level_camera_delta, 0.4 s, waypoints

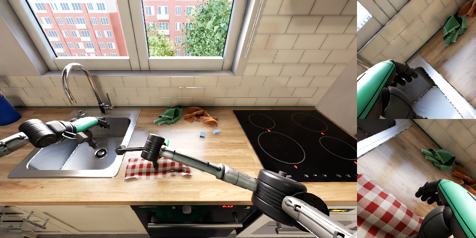R -93 498 346, 0 100 0, -7 0 100, 84, tips 15 -3 124, 21 96 125, 4 96 125, -13 96 122, -28 97 106. L -332 424 400, 5 97 25, -21 25 -94, 84, tips 15 2 125, 21 -96 126, 4 -96 125, -13 -96 122, -27 -94 107. Base. Head 0 39. Camera 713, 0 64 77, 100 0 0

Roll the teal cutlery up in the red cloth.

R499505500500500500500t500500500i501500500m500499500r500500500l500500500 L500500500500500500499t500500500i500500500r499500500l499498499 B500500500 E501500
